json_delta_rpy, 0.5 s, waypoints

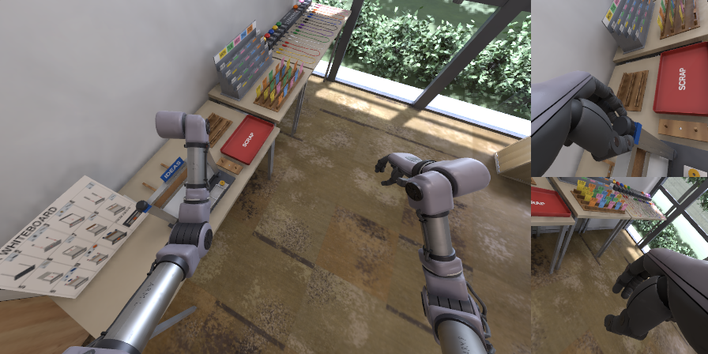R 500 -400 347, 0 0 -100, 100 0 0, 33, tips 15 23 124, 23 70 125, 5 71 125, -11 40 66, -27 37 59. L 677 263 319, 0 1 -100, -98 -19 0, 26, tips 15 -26 124, 22 -68 125, 5 -67 125, -12 -41 57, -27 -39 52. Base. Head 0 63. Camera 223 0 885, 45 0 -89, 0 -100 0

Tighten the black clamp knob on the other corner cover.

{"right": {"position": {"x": 0.3, "y": -0.2, "z": 0.2}, "rotation": {"roll": -0.1, "pitch": 0.0, "yaw": 0.0}, "thumb": {"thumb_x": 0.0, "thumb_y": -0.7, "thumb_z": -0.1}, "index": {"index_x": 0.2, "index_y": 0.4, "index_z": 0.0}, "middle": {"middle_x": 0.0, "middle_y": 0.1, "middle_z": 0.0}, "ring": {"ring_x": -0.2, "ring_y": 0.0, "ring_z": 0.1}, "little": {"little_x": -0.5, "little_y": 0.8, "little_z": -0.3}}, "left": {"position": {"x": 0.7, "y": 0.2, "z": -0.2}, "rotation": {"roll": -0.5, "pitch": 0.2, "yaw": -62.2}, "grip": 0.12, "thumb": {"thumb_x": 1.1, "thumb_y": -17.7, "thumb_z": -4.9}, "index": {"index_x": -1.0, "index_y": 8.9, "index_z": -2.1}, "middle": {"middle_x": 0.0, "middle_y": 6.0, "middle_z": -2.0}, "ring": {"ring_x": 0.0, "ring_y": -0.7, "ring_z": -0.7}, "little": {"little_x": 0.0, "little_y": -0.8, "little_z": -0.6}}, "base": {"forward": -0.2, "left": 0.1, "turn_left": 0.0}}
